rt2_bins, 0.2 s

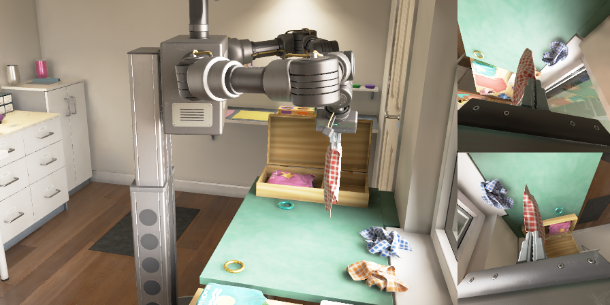R 468 -162 350, 11 49 -86, -98 21 0, 2. L 500 18 341, 9 -49 -87, 100 8 5, 2. Base. Camera 209 -1473 742, -4 95 -31, 100 4 1

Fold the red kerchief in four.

0 128 128 128 128 128 128 247 128 128 128 128 127 128 248 128 128 128
